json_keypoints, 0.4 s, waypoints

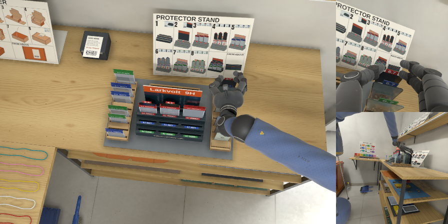R 1010 -368 1045, 89 -22 -40, -13 -96 25, 38, tips 0 -31 176, 15 30 178, -15 30 178. Base. Camera 447 -66 2200, 36 -3 -93, -10 -100 0
{"arm": {"points": [903.7, -341.0, 1092.9, 1013.9, -339.6, 1037.3, 1006.6, -395.5, 1051.8], "thumb": [0.0, -31.0, 176.4], "index": [15.2, 29.8, 177.8], "middle": [-15.2, 29.6, 178.1]}, "base": [0.0, 0.0, 0.000]}

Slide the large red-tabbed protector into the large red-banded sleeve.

{"arm": {"points": [903.4, -340.9, 1093.5, 1013.0, -344.4, 1039.2, 1007.1, -390.3, 1051.1], "thumb": [0.0, -26.3, 176.5], "index": [15.2, 24.7, 177.8], "middle": [-15.2, 24.4, 178.1]}, "base": [0.1, 0.0, 0.000]}
